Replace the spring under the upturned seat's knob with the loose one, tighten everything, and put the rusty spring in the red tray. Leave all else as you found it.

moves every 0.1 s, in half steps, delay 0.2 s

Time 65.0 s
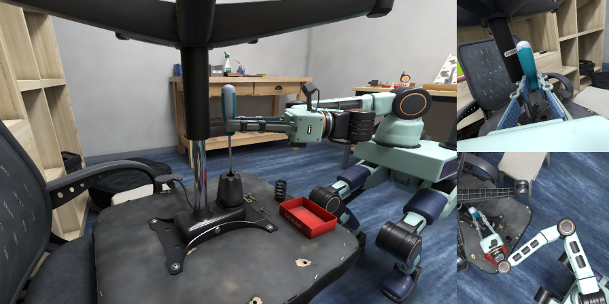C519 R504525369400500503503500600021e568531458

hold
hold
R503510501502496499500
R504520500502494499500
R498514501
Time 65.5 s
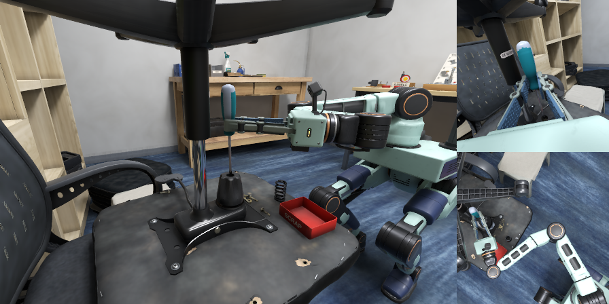C519 R504525368401500516516500599021e566531445

R493506499
R499502498
R505502497
R501502497
R493502499500498500500
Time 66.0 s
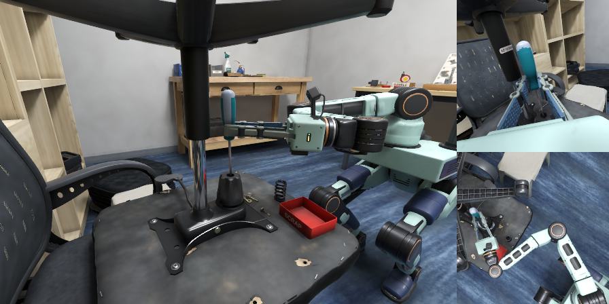C519 R504528368401500514514500599021e566532446

R496504500500488500500
R502504504500478500500
R503506505500464500500
R501506506502454499500
R501506506502450499500
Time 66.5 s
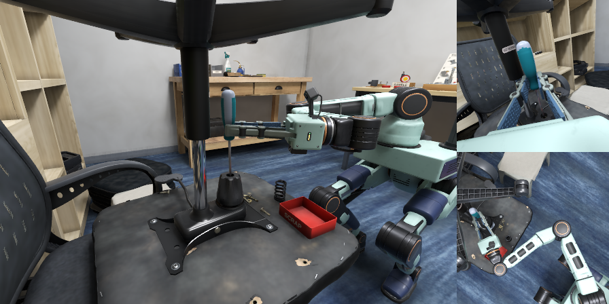C519 R504528368400499502502500600021e567532452

R503506505501448497500
R502506504501450497500
R500508504501448497500
R499508503502450499500
R497508504502448499500
